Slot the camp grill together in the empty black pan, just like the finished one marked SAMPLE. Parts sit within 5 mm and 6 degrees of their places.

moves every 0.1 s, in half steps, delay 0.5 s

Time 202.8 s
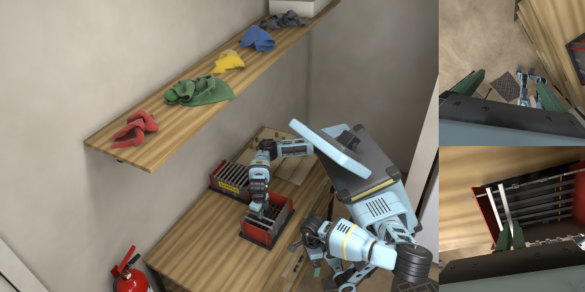C538 R505826518499600498557502582007e526781593 L547796431499600499490500599110e609732385

hold
R500500500500500500510
hold
hold
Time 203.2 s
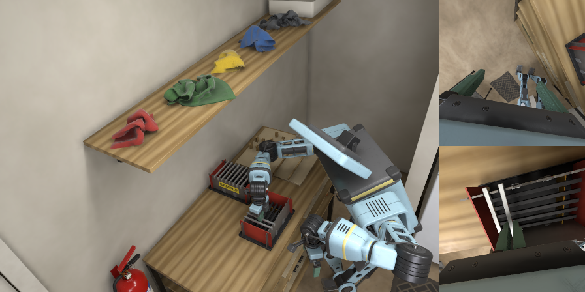C538 R505831517499600498557502582007e526784593 L547796431499600499490500599110e609732385

hold
R500496500
R500476500
R501454502500500500504
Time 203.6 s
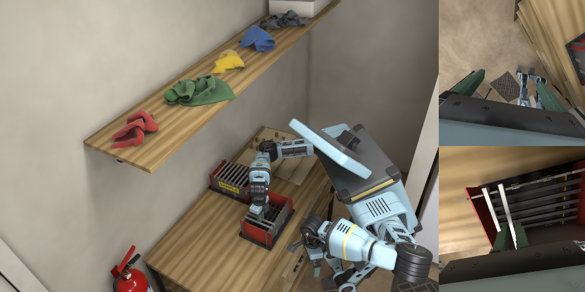C538 R505831517499600498557502582017e526784593 L547796431499600499490500599110e609732385

R506450515
R512460534
R521478562
R530496586
R538504600
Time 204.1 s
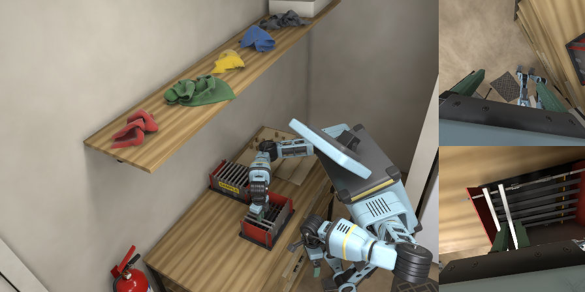C538 R505827518499600498557502582017e526781593 L547796431499600499490500599110e609732385

R542504603
R542504603
R541506601
R543504600502500499500e564494593
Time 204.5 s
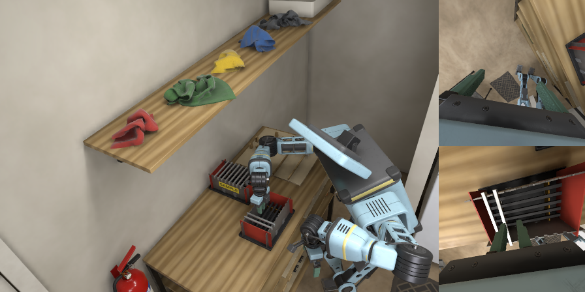C538 R508820525499600498557502582021e527779600 L547796431499600500490500599110e609732385

R545504601e573490592
R545506601
R547510600
R546512598
